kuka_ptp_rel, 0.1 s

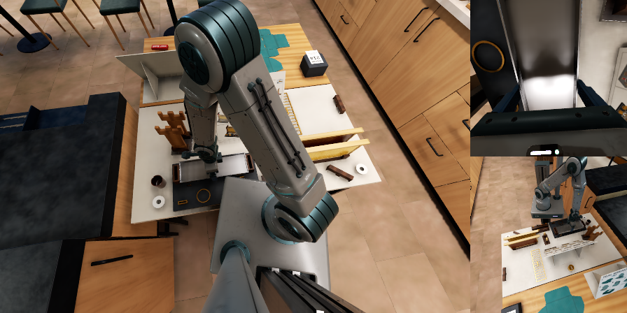R joints -52 39 6 135 -34 7 -16, 242 292 864, 0 0 -100, 96 29 0, 100. Torso joints 610. Base. Head 8 66. Camera -17 159 1598, 40 6 -91, 14 -99 0

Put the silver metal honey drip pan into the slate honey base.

PTP_REL {A1 -0.31, A2 0.42, A3 -0.38, A4 -0.10, A5 -0.08, A6 -0.40, A7 0.09}
GRIP(91.0)
